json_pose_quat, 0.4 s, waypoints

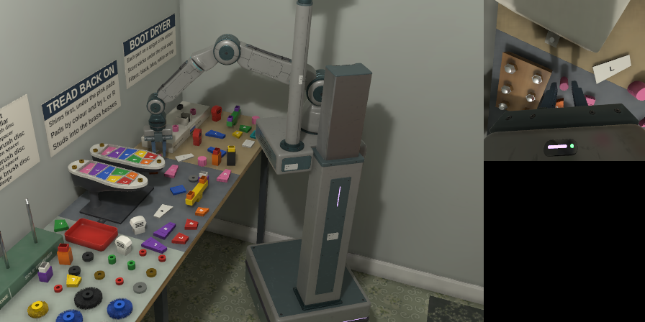R 228 606 42, -1 0 -100, -9 -100 0, 28. Base. Camera -1683 782 1174, 82 -23 -52, -25 -97 3
{"arm": {"position": [0.228, 0.606, 0.042], "rotation": [0.000, -0.999, 0.047, 0.006], "gripper": 0.028}, "base": [0.000, 0.000, 0.000]}

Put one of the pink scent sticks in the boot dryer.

{"arm": {"position": [0.228, 0.607, 0.035]}}
